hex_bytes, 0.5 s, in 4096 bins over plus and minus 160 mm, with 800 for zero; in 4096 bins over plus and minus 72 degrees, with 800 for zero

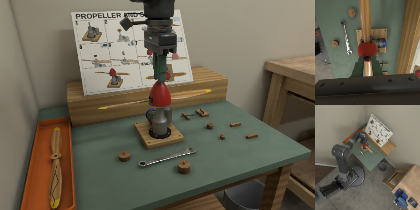R 3 191 607, 0 100 0, -39 0 92, 18. Base. Camera 396, -1 42 91, 100 1 0

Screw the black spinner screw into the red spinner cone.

80380B7FE8017FF1A5D65800800800
